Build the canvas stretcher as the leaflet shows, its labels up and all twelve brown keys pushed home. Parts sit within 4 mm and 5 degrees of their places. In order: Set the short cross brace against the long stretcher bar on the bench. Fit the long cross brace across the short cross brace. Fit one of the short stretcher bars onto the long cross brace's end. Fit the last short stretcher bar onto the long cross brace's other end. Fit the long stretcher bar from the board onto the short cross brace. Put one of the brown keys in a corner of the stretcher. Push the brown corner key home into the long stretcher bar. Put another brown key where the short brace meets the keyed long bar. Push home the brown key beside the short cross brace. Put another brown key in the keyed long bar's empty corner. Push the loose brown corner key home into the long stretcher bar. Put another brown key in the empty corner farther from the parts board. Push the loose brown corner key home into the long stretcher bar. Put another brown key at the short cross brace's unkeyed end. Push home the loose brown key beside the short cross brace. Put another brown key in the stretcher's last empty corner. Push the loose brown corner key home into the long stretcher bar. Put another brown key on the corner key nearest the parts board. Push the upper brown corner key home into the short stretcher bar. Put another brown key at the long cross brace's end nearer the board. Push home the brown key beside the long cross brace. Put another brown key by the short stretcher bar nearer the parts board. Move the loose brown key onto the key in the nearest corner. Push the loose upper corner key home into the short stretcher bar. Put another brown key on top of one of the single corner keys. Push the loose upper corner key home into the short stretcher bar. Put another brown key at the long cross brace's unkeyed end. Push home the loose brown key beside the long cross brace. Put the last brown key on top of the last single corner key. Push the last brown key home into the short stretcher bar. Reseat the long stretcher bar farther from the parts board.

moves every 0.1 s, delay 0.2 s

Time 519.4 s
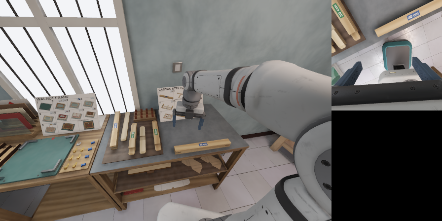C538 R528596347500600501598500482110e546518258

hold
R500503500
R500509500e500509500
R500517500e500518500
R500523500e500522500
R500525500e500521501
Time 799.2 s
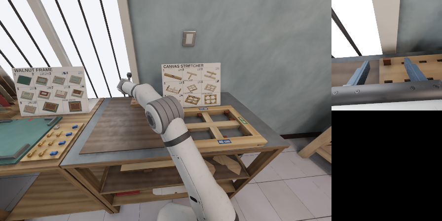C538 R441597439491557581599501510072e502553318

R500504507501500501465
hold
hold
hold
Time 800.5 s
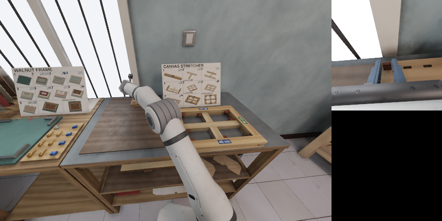C538 R441599442491557582599502510019e501556320

R500500500500500500497
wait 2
R500495500500500500496
R500487500500500500509
R500479499
R500475499
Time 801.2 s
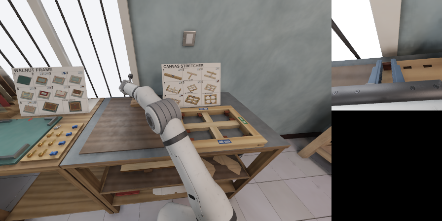C538 R441597442491557582599502510018e501556320

R506477496498498500500
R517482489495496499500
R529488481491493499500
R537497474488491498500
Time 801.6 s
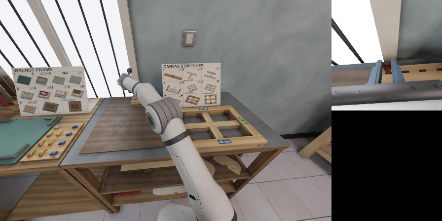C538 R443588441489559580599502512019e505551317

R544502471486490497500
R545504469485489497500
R545504469485489496500
R546504469486489495500
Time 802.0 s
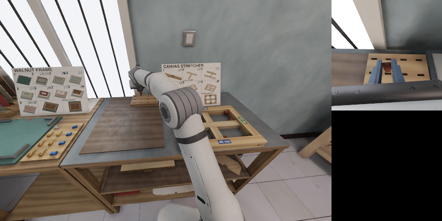C538 R460587430482572567597501525019e518538309

R546504469486489495500
R546504468486489495500
R546504469486489494500
R547503469487489493500
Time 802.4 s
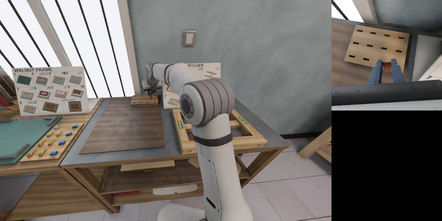C538 R480589417477585548591502541019e529531303

R548504469487489492500
R548504469487489491500
R548503469488489491500
R549503469488489491500
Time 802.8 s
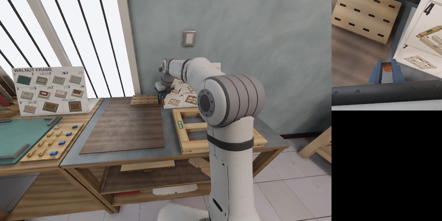C538 R500590403480594527583501555019e537528298

R549502469488489490500
R549502470489489489500
R550502470489489489500
R550502470490489489500
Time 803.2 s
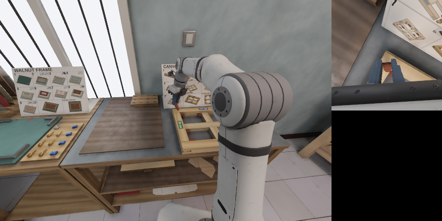C538 R521591390490599509573501569019e542525293

R550502470490489488500
R551501470491489487500
R551501471491489487500
R551501471492489487500
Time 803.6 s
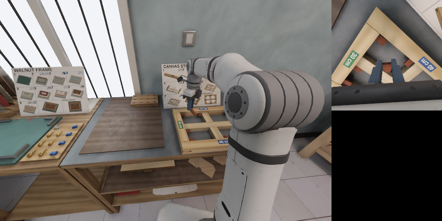C538 R543592377506600494560501580019e545523288

R551500472492489487500
R551500472493489486500
R551500472493489486500
R551500472494489486500
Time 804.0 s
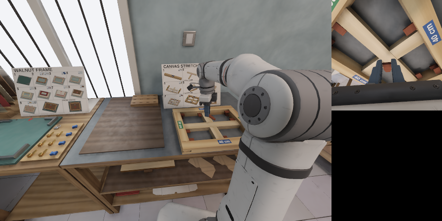C538 R564593365525596486546501589019e548521281

R550500475495489486500
R546500476496490486500
R537506481497492489500
R524518489498495493500
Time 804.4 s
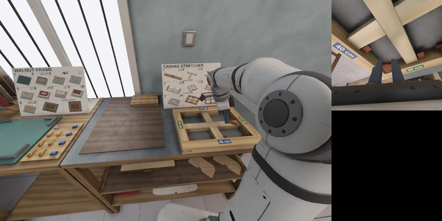C538 R586594354546588484531500595019e549519272

R512525495499498496500
R504525498
R501518499500499499500
hold
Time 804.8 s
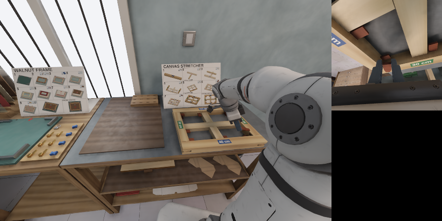C538 R595602349554583485525500597019e550519273

R500501501
hold
hold
hold
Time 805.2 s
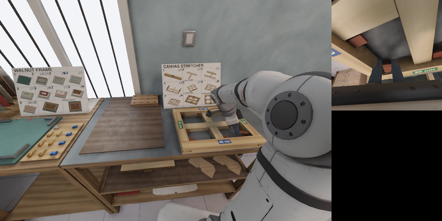C538 R595605349555582486525500597019e550519274

R503501497501501501500
R505502495
R505501496
R504501498
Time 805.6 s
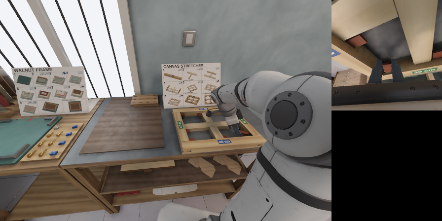C538 R596605348554583486525500597019e550519273

R504500499
R504500499
R504500499
R505500498
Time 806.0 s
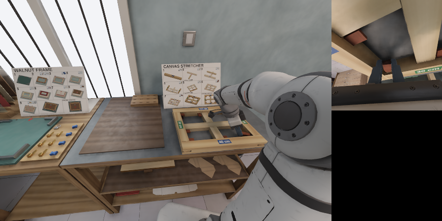C538 R598606348554583486526500597019e550519273

R506500498
R507500498
hold
hold
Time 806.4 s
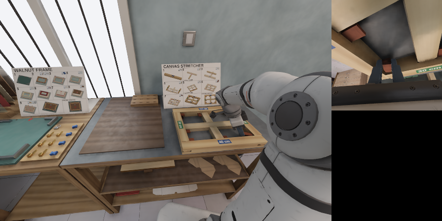C538 R600606347554583486525500597019e551519272

hold
R498500502501498501500
R496501503501496501500
R497501502501497501500
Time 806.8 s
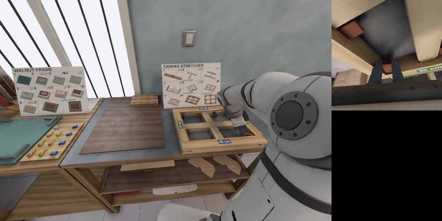C538 R600606347554583487524499597019e550519272

hold
R502500500
R503500499
R504500499
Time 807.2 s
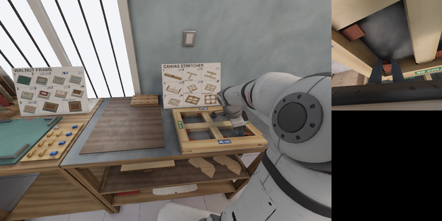C538 R600606348553584489522499598019e550519271

R504500499
R504500499
R505499499
R506499499
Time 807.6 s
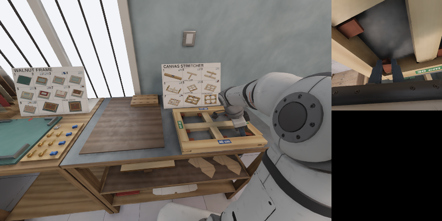C538 R601606347553584489522499598019e551519271

R506500498
R504500499
hold
hold
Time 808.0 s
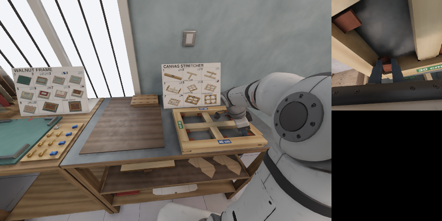C538 R604606347553584489522499598019e551519271

hold
R500500500500500500510
hold
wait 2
R497496500
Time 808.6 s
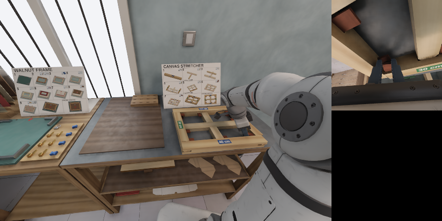C538 R604606347554584489522499598027e551519271

R493489501500500500497
R491485502
R491485502
R493489501500500500497
